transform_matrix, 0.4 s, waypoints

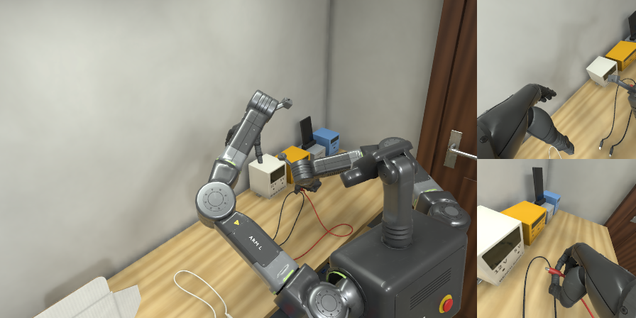R 612 -210 70, 37 7 -93, 19 -98 0, 1, tips 18 34 106, 18 57 108, 6 44 66, -10 42 59, -22 41 53. L 560 47 363, 0 0 -100, -100 0 0, 96, tips 15 12 123, 21 -106 124, 4 -106 125, -13 -107 122, -28 -104 102. Base. Camera -373 647 1012, 73 -44 -52, -55 -83 -7
right matrix: 0.909 0.194 0.368 0.612 0.180 -0.981 0.074 -0.210 0.376 -0.001 -0.927 0.070; gripper: 0.001; thumb: 0.018 0.034 0.106; index: 0.018 0.057 0.108; middle: 0.006 0.044 0.066; ring: -0.010 0.042 0.059; little: -0.022 0.041 0.053
left matrix: 0.001 -1.000 -0.005 0.560 -1.000 -0.001 0.003 0.047 -0.003 0.005 -1.000 0.363; gripper: 0.096; thumb: 0.015 0.012 0.123; index: 0.021 -0.106 0.124; middle: 0.004 -0.106 0.125; ring: -0.013 -0.107 0.122; little: -0.028 -0.104 0.102
base: 0.000 0.000 0.000

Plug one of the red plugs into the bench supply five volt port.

right matrix: 0.908 0.194 0.370 0.610 0.180 -0.981 0.071 -0.208 0.377 0.002 -0.926 0.071; thumb: 0.018 0.037 0.104; index: 0.019 0.054 0.106; little: -0.022 0.041 0.054
left matrix: 0.001 -1.000 -0.002 0.558 -1.000 -0.001 0.000 0.050 0.000 0.002 -1.000 0.364
base: 0.019 -0.018 -0.011
